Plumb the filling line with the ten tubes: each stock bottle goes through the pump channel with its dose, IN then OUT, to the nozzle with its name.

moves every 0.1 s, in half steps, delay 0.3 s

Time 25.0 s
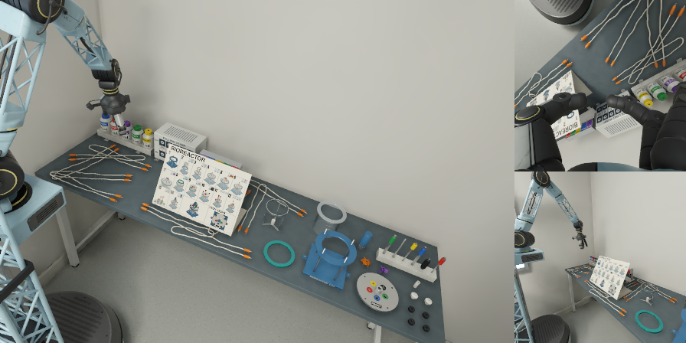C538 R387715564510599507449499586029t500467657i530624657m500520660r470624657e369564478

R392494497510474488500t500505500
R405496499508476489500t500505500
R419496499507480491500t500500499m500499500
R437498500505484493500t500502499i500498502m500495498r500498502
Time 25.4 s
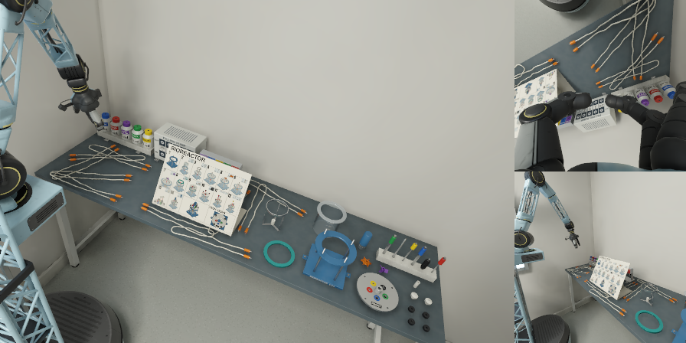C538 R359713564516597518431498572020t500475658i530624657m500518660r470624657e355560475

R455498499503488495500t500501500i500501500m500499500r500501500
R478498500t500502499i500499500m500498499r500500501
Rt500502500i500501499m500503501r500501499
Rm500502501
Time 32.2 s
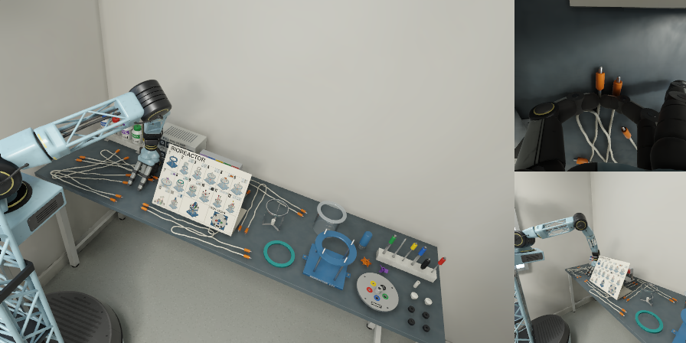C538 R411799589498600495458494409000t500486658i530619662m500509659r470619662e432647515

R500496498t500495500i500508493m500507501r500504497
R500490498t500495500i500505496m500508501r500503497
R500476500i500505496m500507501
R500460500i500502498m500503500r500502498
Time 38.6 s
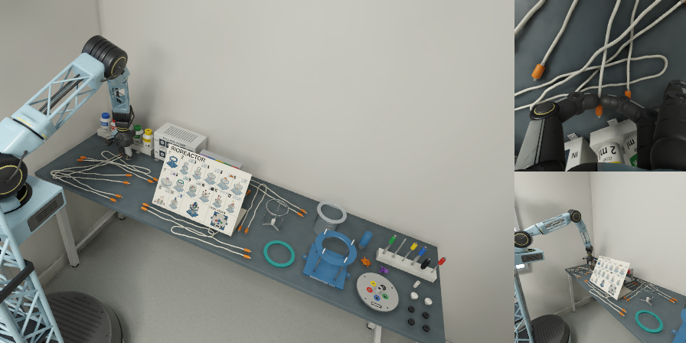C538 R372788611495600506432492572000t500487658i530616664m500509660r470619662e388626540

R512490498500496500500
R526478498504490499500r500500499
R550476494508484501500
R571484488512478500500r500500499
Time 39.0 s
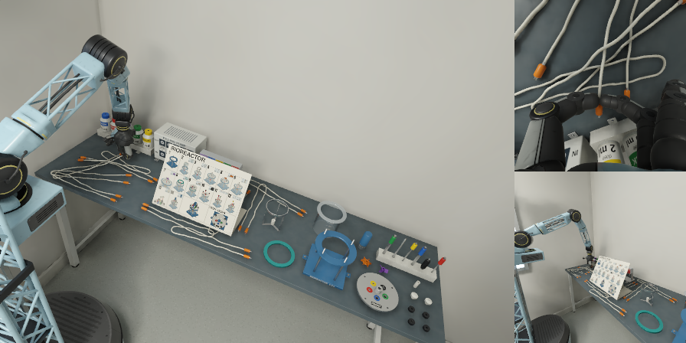C538 R372788611495600505432492573000t500487658i530615665m500509660r470618662e388626540

R593492489514472500500
R605496487518468499500e599510437
R609500486520466499500
R611502484520466497500
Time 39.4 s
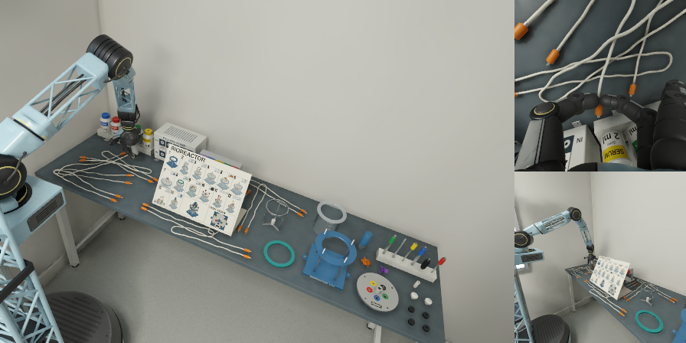C538 R382784609494599510424489564000t500487658i530615665m500509660r470618662e396623534

R591518497516472497500
R563536514510482498500
R537542526506492499500
R518534534
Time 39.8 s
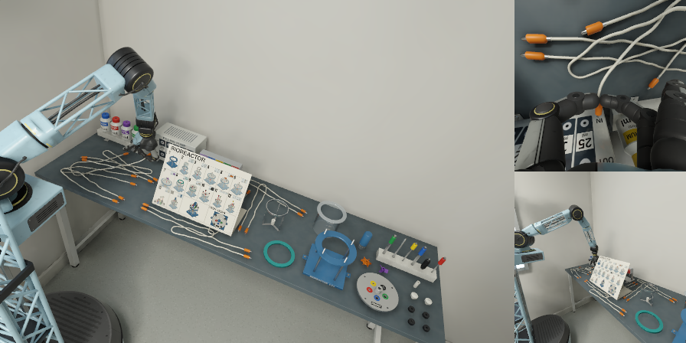C538 R405784607492597521410484541000t500487658i530615665m500509660r470618662e416627520

R508518523
R504506510
hold
hold
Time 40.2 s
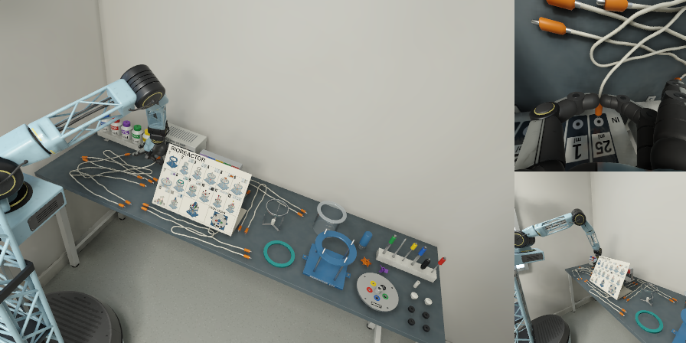C538 R414791611491596525407483532000t500487658i530615665m500509660r470618662e425638518

hold
hold
R497490505494502501500
R495482509488504504500r500500501
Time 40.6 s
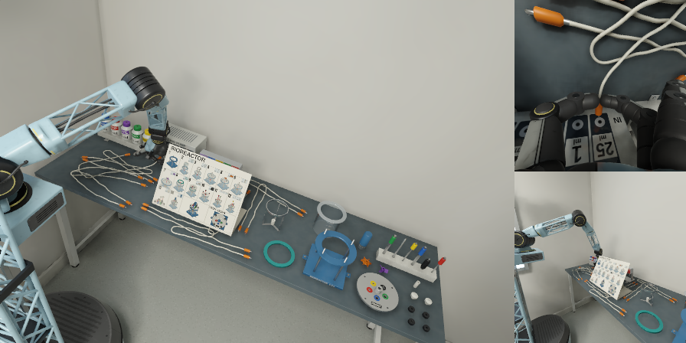C538 R415792613491596525407483533000t500487658i530615665m500509660r470618662e425639519

R496488511
R500500510r500499501
R502506510498500500500i500505496r500498502
R502506510r500498501
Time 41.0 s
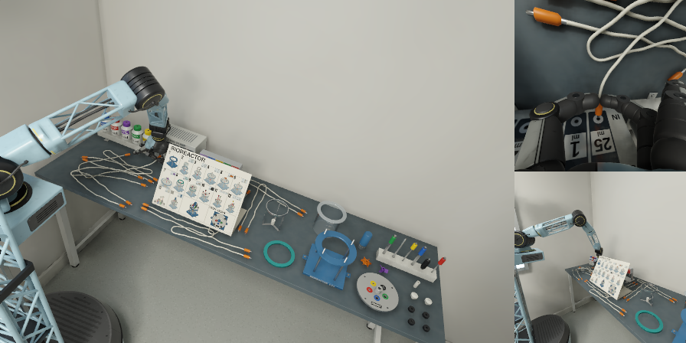C538 R414790614490597521408483535000t500487658i530615665m500509660r470618662e425639519

R504504510r500498501
R504504510r500499500
R503498508504498499500i500502498r500499500
R503492506508498497500
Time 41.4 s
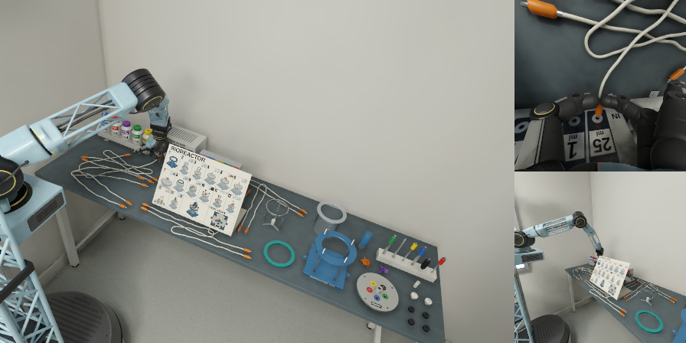C538 R414791616490597520408483535000t500487658i530617664m500509660r470616664e424642521

R505486503510498496500r500499501
R503486506508496497500i500503498
R505490507
R504492510504498499500
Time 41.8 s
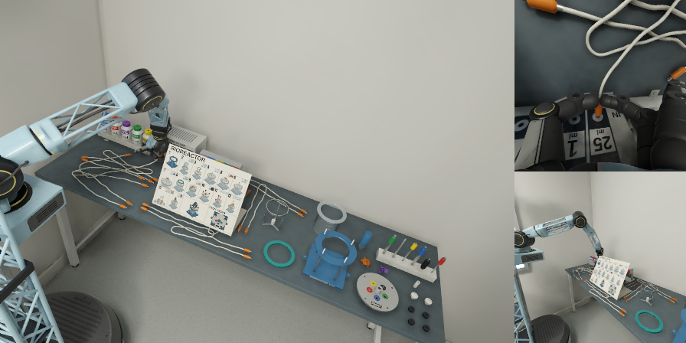C538 R415791616491597523408483534000t500487658i530616665m500509660r470615664e424642521

hold
hold
R504496513
R507496519r500501499
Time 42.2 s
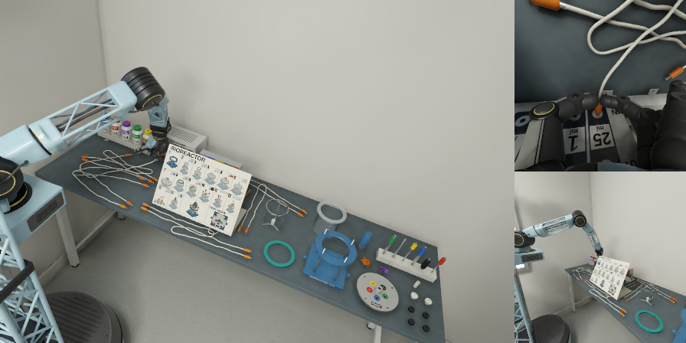C538 R415790616491596525407483532000t500486659i530619662m500509660r470614665e424640520

R508496525i500501499r500502499
R510494525m500493497
R507494521t500505497m500492496
R505490517i500498501r500499500
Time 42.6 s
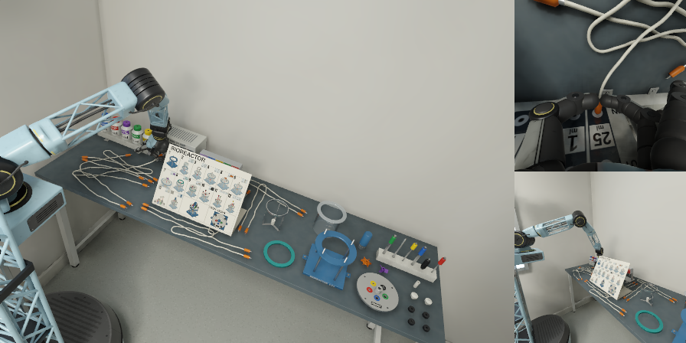C538 R416790617491596525407483532001t500486658i530619662m500510660r470615665e425641520

R505486517t500506497i500497502m500491495r500499501
R507480517i500496503m500490495r500499501
R507484517
R505492517t500508495i500497502m500488493
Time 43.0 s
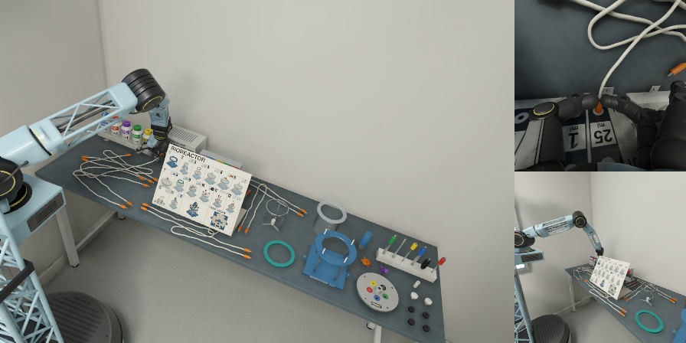C538 R416790618491596525407483532001t500486658i530619662m500510661r470616664e425641520

hold
Rt500510494i500498502m500486491
hold
Ri500498501m500484490
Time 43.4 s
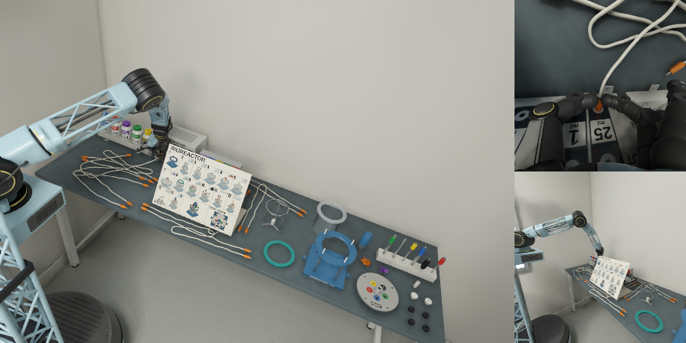C538 R416789619491596525407483532002t500485659i530615665m500511662r470615665e425641520

Rt500511494
R501498508t500507495i500502498m500490492r500502498
R498500500t500500497i500509493m500499496r500506495
R497498496t500496499i500511492m500506498r500509492
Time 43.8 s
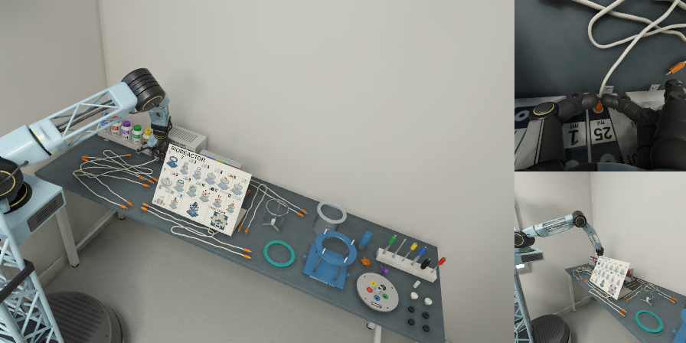C538 R416789619491596525407483532002t500485659i530612667m500511662r470615665e425641520

R497496496t500495499i500510492m500507499
Rt500495500m500508500r500505496
R500500498498500500500t500497500m500504500
Rt500499500m500501500
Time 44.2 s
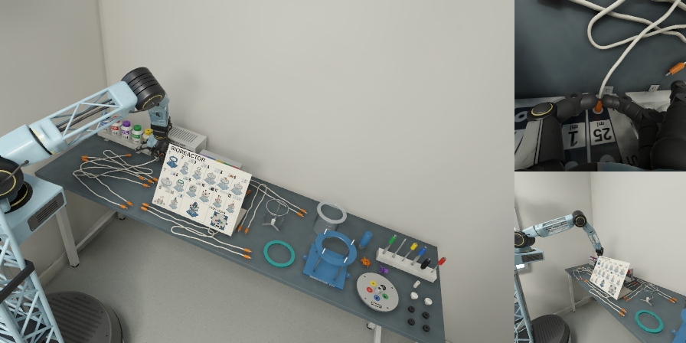C538 R416789618491596526407483532006t500483658i530621660m500513659r470621660e425640520

hold
R500496498t500499500m500501500
R501482492
R499464484
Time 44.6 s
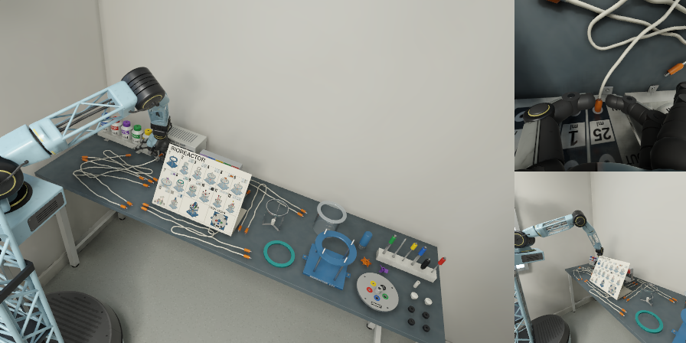C538 R416789618491596525407483532015t500480658i530625657m500518660r470625657e425640520

R487452480498502500500
R467452483494506501500
R433474499490510502500e457464523
R407496515486514500500e437482551
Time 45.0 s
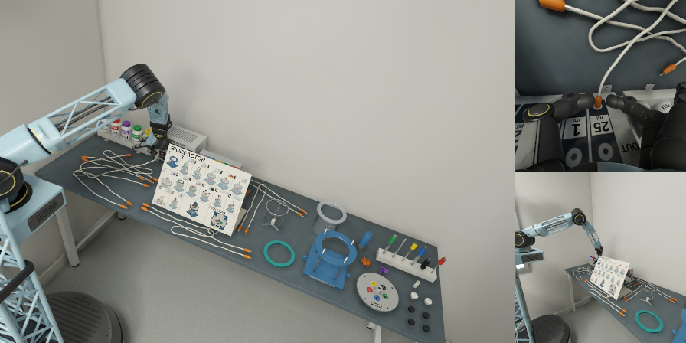C538 R416784616491596525407483532017t500479657i530625657m500519660r470625657e425636518

R397508525484516501500e424494567
R395508527484516501500e420498566
R394508523486516500500e419502562
R396508523486516500500e422506555
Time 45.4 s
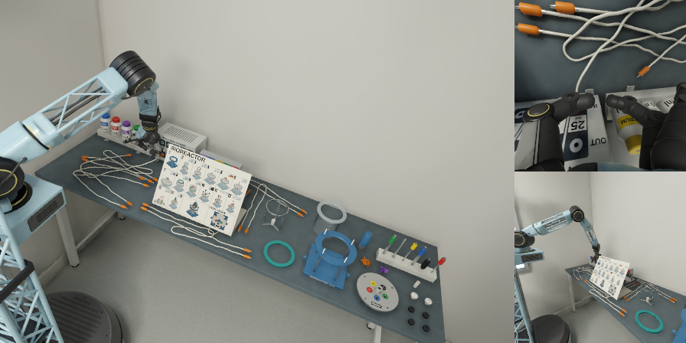C538 R400779616492598519410485541017t500479657i530625657m500519660r470625657e416629522

R408506521488514498500e431510548
R422506517489512498500e442512540
R441508514492508499500e454512532
R457510509494506501500
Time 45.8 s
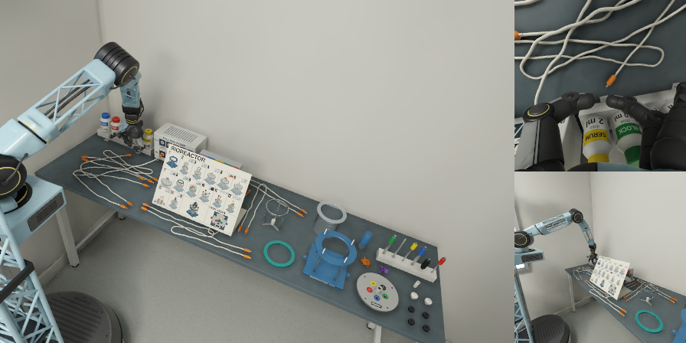C538 R381781621493599511415489552017t500479657i530625657m500519660r470625657e399629535

R477508506
hold
R500498498500500500500
hold
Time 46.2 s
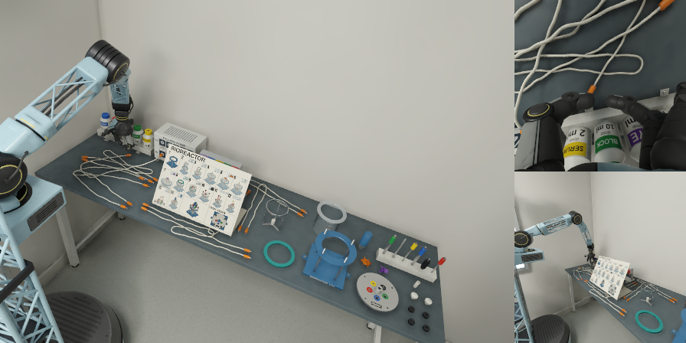C538 R367783624495600504419493559017t500479657i530625657m500519660r470625657e389631542

R500502500
R504514497500496500500
R507528495500492500500
R509542492500490500500
